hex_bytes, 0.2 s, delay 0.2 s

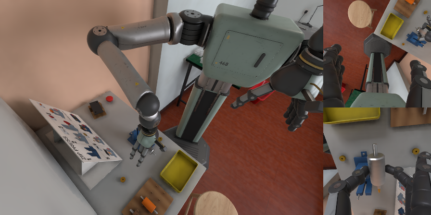R 20 659 315, 3 100 -1, -64 1 -77, 26, tips 0 -23 144, 23 84 143, 0 21 146, -23 81 144. L 318 285 259, 0 100 0, -96 0 28, 126, tips 0 76 145, 23 -74 147, 0 -74 147, -23 -74 147. Base. Camera 1560, 10 75 65, 99 -13 0

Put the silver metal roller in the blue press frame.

6636E686E7EE7F0834E9B8008008008008008008008008008007F4800800800800800800800000800800800800800800800800800800800800800800800
